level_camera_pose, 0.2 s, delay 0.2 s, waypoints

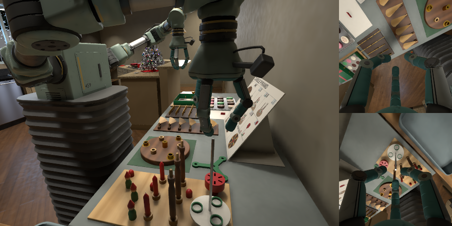R 80 137 315, 0 100 0, -100 0 7, 33, tips 0 -31 147, 19 11 147, -19 11 147. L 46 76 960, 0 100 -1, -25 -1 -97, 32, tips 0 31 147, 18 -10 147, -18 -10 147. Base. Camera 401, -1 33 94, 100 4 0
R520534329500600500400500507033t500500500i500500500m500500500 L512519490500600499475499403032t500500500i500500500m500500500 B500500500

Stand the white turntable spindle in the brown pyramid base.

R520534328500600500400500507000t500522493i478487488m522487488 L512520493500600500476500403012t500489498i490505497m510505497
